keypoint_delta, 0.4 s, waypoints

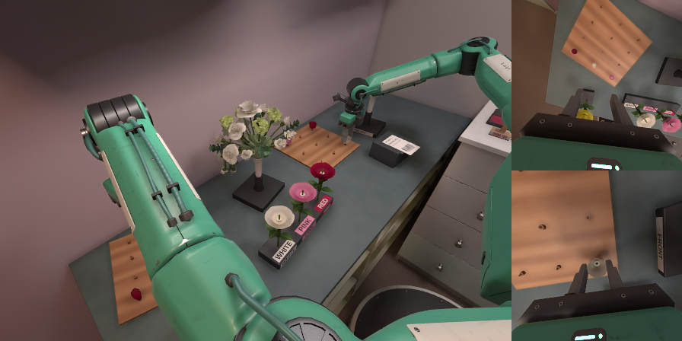R 366 637 942, 0 100 0, 72 0 70, 35. L -204 403 339, 0 100 1, 61 -1 79, 53. Base. Camera 687, -2 65 76, 100 3 0

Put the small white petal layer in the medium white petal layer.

R492434483502500502495500496 L500500500 B500500500
